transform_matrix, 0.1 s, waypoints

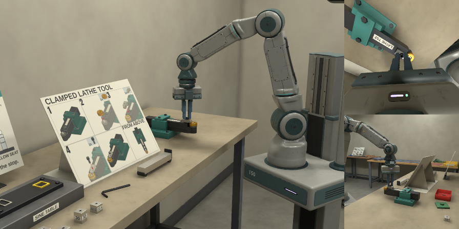R 313 -315 946, 0 0 -100, -93 38 0, 11. Base. Camera 1290 1109 1388, -52 -82 -25, -84 54 0
matrix: -0.380 -0.925 -0.004 0.313 -0.925 0.380 -0.005 -0.315 0.006 0.002 -1.000 0.946; gripper: 0.011
base: 0.000 0.000 0.000

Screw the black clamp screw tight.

matrix: -0.373 -0.928 -0.004 0.313 -0.928 0.373 -0.005 -0.315 0.006 0.002 -1.000 0.946; gripper: 0.000
